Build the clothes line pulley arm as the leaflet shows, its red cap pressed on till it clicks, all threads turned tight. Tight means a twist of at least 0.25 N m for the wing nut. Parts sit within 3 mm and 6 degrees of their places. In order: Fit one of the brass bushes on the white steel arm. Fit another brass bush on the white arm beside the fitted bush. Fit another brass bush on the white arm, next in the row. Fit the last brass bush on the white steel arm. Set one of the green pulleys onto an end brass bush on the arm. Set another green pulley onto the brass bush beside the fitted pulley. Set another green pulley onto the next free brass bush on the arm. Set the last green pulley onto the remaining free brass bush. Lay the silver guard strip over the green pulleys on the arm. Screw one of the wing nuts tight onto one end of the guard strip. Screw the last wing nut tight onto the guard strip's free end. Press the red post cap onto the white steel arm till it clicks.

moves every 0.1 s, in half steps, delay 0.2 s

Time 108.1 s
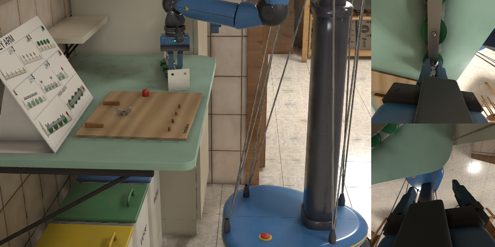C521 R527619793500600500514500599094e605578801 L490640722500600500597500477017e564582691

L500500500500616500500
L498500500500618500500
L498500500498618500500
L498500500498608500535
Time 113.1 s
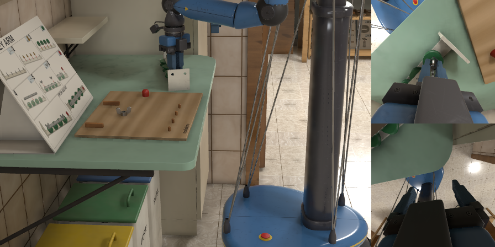C521 R527619793500600500514500599094e605578801 L490640722500600500410500457018e564582691

L500500500500618500500
L500500500500616500500
L500500500500616500500
L498500500500618500500
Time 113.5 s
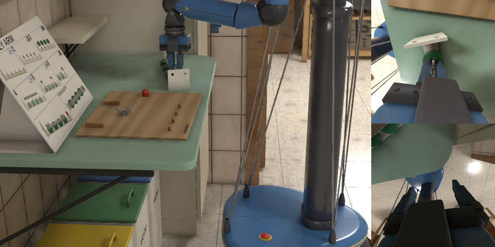C521 R527619793500600500514500599094e605578801 L490640722500600500410500544018e564582691

L498500500500618500500
L498500500500618500500
L498500500500616500500
L498500500500616500500
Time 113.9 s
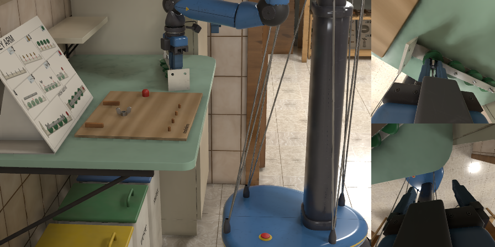C521 R527619793500600500514500599094e605578801 L490640722500600500489500599018e564582691

L498500500500618500500
L498500502500618500500
L498500502500616500500
L498500502500618500500
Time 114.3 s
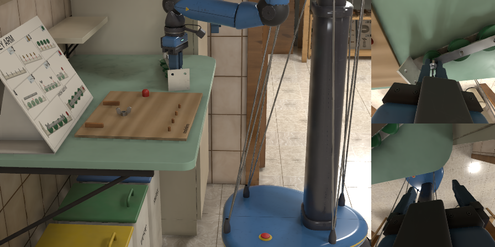C521 R527619793500600500514500599094e605578801 L490640722500600500563500578018e564582691

L498500502500618500500
L500500502500618500500
L500500502500616500500
L500500502500616500500
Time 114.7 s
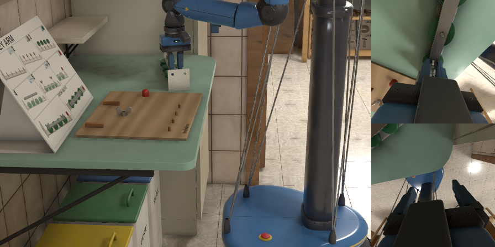C521 R527619793500600500514500599094e605578801 L490640722500600500600500499018e564582691

L500500502500618500500
L500500500500618500500
L498500500500616500500
L498500500500616500500
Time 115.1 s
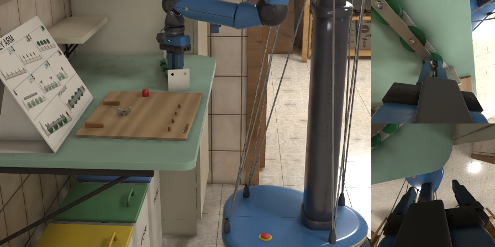C521 R527619793500600500514500599094e605578801 L490640722500600500561500421017e564582691

L498500500500610500535
L498500500500568500500
L498500500500522500500
hold
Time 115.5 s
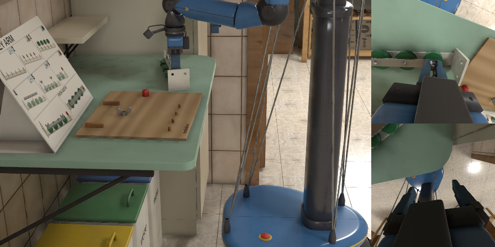C521 R527619793500600500514500599094e605578801 L490640722500600500484500401017e564582691

L500500500
hold
hold
hold
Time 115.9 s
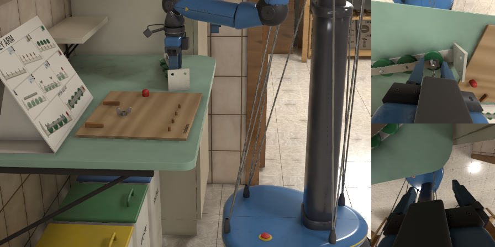C521 R527619793500600500514500599094e605578801 L490640722500600500480500402052e564582691

L500500500500492500500
L500500500500450500500
L500498500500406500500
L500498500500388500500
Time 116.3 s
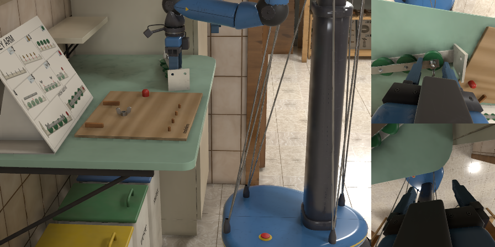C521 R527619793500600500514500599094e605578801 L490640722500600500507500400052e564582691

L500500500500384500500
L500500500500384500500
L500500500500382500500
L500500500500382500500
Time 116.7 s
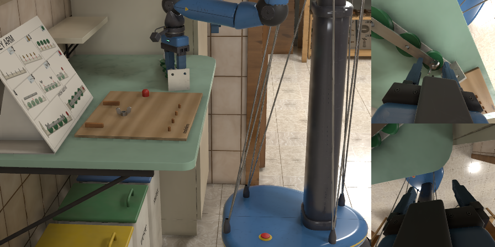C521 R527619793500600500514500599094e605578801 L490640722500600500575500434052e564582691

L500500500500384502500
L500498500500384502500
L500498500500384500500
L500500500500382500500
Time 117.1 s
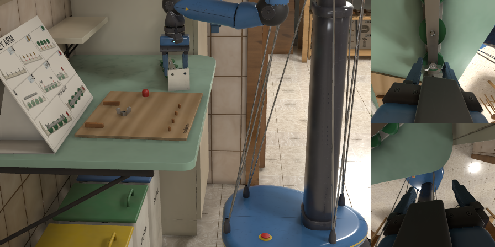C521 R527619793500600500514500599094e605578801 L490640722499600500598501518052e564582691

L500500500500382500500
L502500500502384500500
L500500500502384500500
L500500500500382500500
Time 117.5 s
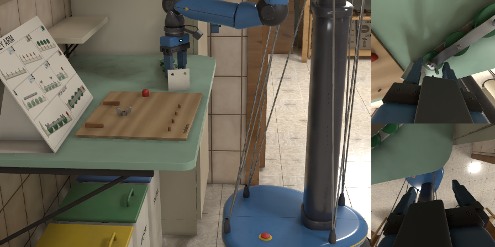C521 R527619793500600500514500599094e605578801 L490640722500600500537500593052e564582691

L500500500500382500500
L500500500500384500500
L500500500500384500500
L500498500500384500500
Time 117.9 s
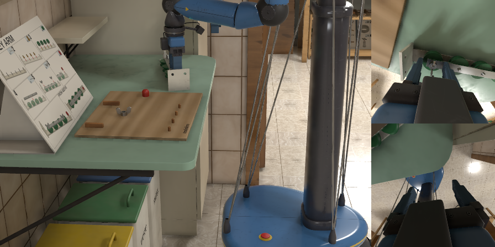C521 R527619793500600500514500599094e605578801 L490640722500600500460500592052e564582691

L500498500500382500500
L500500500500382500500
L500500500500384500500
L500500500500382502500
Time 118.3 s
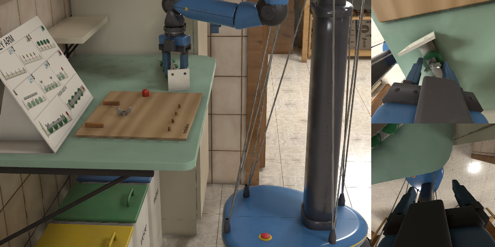C521 R527619793500600500514500599094e605578801 L490640722500600500403500526052e563582691

L500500500500382502500
L502500500500384500500
L500498500500392500460
L500498500500432500460
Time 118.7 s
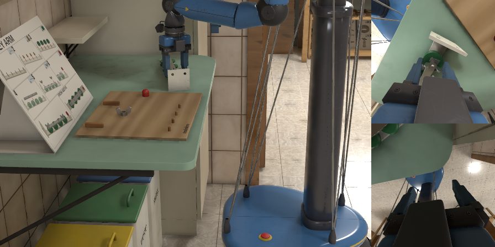C521 R527619793500600500514500599094e605578801 L490640722500600500420500441052e564582691

L500500500500478500460
hold
L500500500500500500469
hold
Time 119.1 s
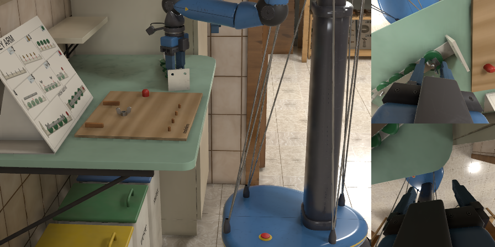C521 R527619793500600500514500599094e605578801 L490640722500600500441500419027e564582691

hold
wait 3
L500500500500548500500
L500500500500596500500
L500500500500610500500
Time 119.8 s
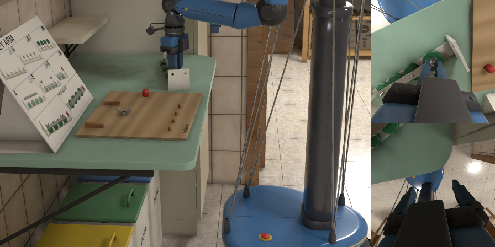C521 R527619793500600500514500599094e605578801 L490640722500600500430500429017e564582691

L500500500500610500500
L500500500500610500500
L500500500500612500500
L498500500500612500500
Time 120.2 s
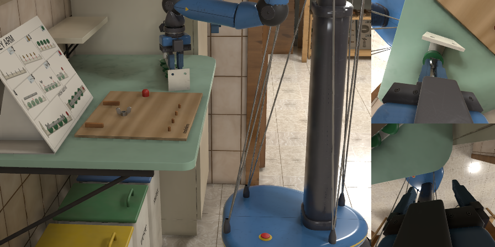C521 R527619793500600500514500599094e605578801 L490640722500600500400500495017e564582691

L498500500500610500500
L498500500500610500500
L498500500500606500500
L498500500500580500500
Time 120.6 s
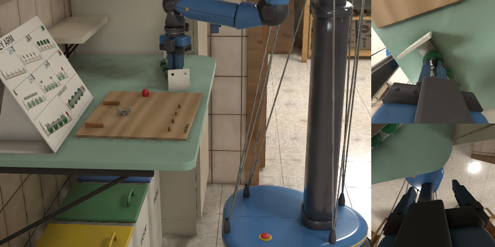C521 R527619793500600500514500599094e605578801 L490640722500600500431500572017e564582691

L498500500500552500500
L498500500500540500500
L498500500500538500500
L498500500500536500500
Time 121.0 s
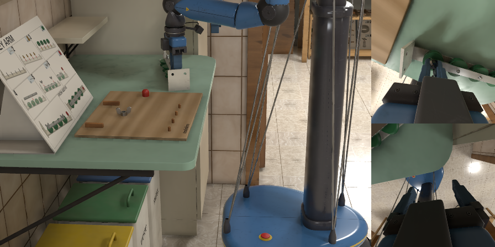C521 R527619793500600500514500599094e605578801 L490640722500600500478500598017e564582691

L498500500500536500500
L498500500500536500500
L498500500500536500500
L498500500500536500500
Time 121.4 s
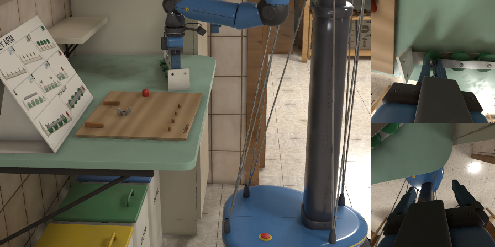C521 R527619793500600500514500599094e605578801 L490640722500600500507500600017e564582691

L498500502500536500500
L498500502500536500500
L498500502500536500500
L498500502500538500500
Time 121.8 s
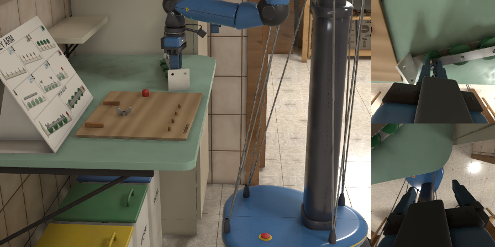C521 R527619793500600500514500599094e605578801 L490640722500600500534500594017e564582691

L498500502500538500500
L498500502500536500500
L498500502500536500500
L498500502500536500500
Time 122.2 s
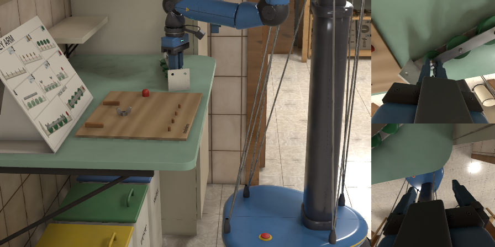C521 R527619793500600500514500599094e605578801 L490640722500600500562500578017e564582691

L498500502500542500500
L498500502500568500500
L498500502500596500500
L498500502500608500500
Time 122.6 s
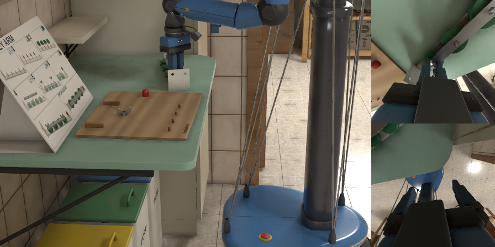C521 R527619793500600500514500599094e605578801 L490640722500600500587500549017e564582691

L498500502500606500500
L498500502500584500500
L500500502500558500500
L500500502500536500500
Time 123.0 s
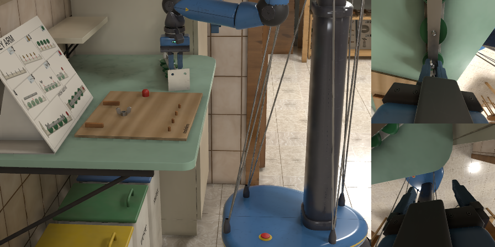C521 R527619793500600500514500599094e605578801 L490640722500600500597500476017e564582691

L500500502500522500500
L500500502500518500500
L500500502500516500500
L500500502500516500500
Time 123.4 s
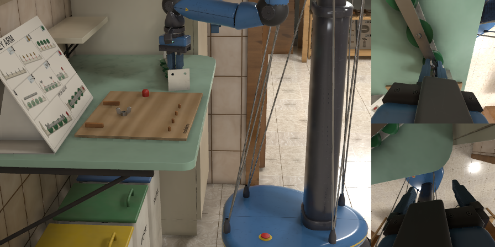C521 R527619793500600500514500599094e605578801 L490640722500600500590500455017e564582691

L500500502500516500500
L500500502500516500500
L500500502500516500500
L500500502500516500500
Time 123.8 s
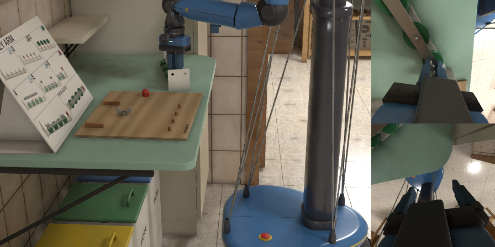C521 R527619793500600500514500599094e605578801 L490640722500600500583500445017e564582691

L500500502500516500500
L500500502500518500500
L500500502500518500500
L500500502500518500500
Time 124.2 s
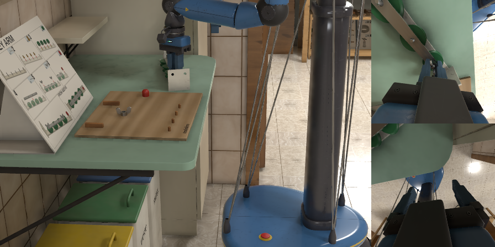C521 R527619793500600500514500599094e605578801 L490640722500600500577500437017e564582691

L500500502500518500500
L500498502500518500500
L500498502500518500500
L500498502500518500500
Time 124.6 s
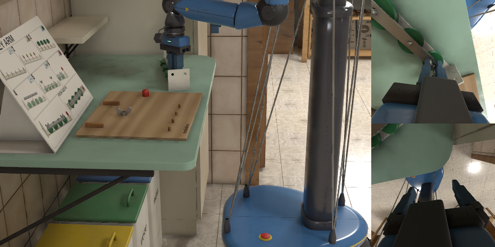C521 R527619793500600500514500599094e605578801 L490640722500600500569500427017e564582691

L500498502500518500500
L500500500500494500500
hold
hold
